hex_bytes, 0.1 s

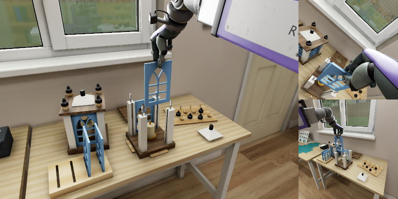R 33 177 631, 0 100 1, -42 -1 91, 0, tips 15 40 121, 23 55 121, 7 56 122, -7 29 64, -17 30 60. Base. Camera 550, 0 44 90, 100 -1 0

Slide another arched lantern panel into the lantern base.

8027FD85E800800800FFF800800800800800800800800800800800800800800800800800800
